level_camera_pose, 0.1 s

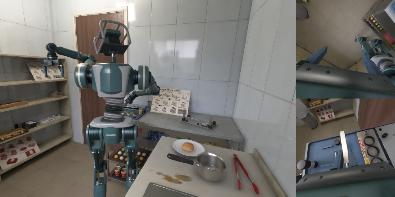R -265 447 1615, -66 71 24, 35 0 94, 15. L -725 93 1142, 0 100 0, 100 0 8, 110. Base. Camera 519, 1 22 98, 100 -3 0
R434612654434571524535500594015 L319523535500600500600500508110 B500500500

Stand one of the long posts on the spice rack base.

R434612654434571524535500594000 B502495493
